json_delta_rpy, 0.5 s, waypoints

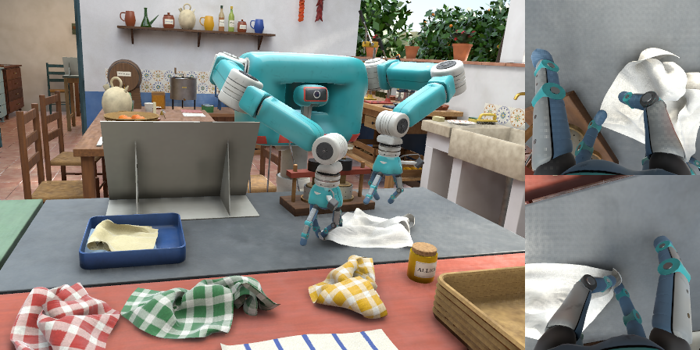R 568 -157 29, -1 0 -100, -88 -48 1, 0, tips 0 -3 121, 75 0 122, 0 6 125, -75 0 122. L 445 96 64, 0 1 -100, 91 42 0, 28, tips 0 20 123, 93 0 112, 0 -21 123, -92 0 112. Base. Camera 1489 -644 452, -91 32 -26, 32 95 4

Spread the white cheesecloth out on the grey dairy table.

{"right": {"position": {"x": 13.1, "y": -17.7, "z": -0.2}, "rotation": {"roll": 0.0, "pitch": 0.1, "yaw": -1.0}, "thumb": {"thumb_x": 0.0, "thumb_y": 24.4, "thumb_z": -21.0}, "index": {"index_x": 0.7, "index_y": 0.0, "index_z": 0.0}, "middle": {"middle_x": 0.0, "middle_y": -41.7, "middle_z": -44.5}, "ring": {"ring_x": 0.1, "ring_y": 0.0, "ring_z": 0.0}}, "left": {"position": {"x": 4.8, "y": -23.5, "z": -3.5}, "rotation": {"roll": 0.0, "pitch": -0.3, "yaw": -1.5}, "thumb": {"thumb_x": 0.0, "thumb_y": 0.6, "thumb_z": 0.7}, "index": {"index_x": 2.6, "index_y": 0.0, "index_z": -2.7}, "middle": {"middle_x": 0.0, "middle_y": 0.1, "middle_z": 0.0}, "ring": {"ring_x": -3.9, "ring_y": 0.0, "ring_z": -3.7}}, "base": {"forward": 0.3, "left": 0.0, "turn_left": 0.0}}
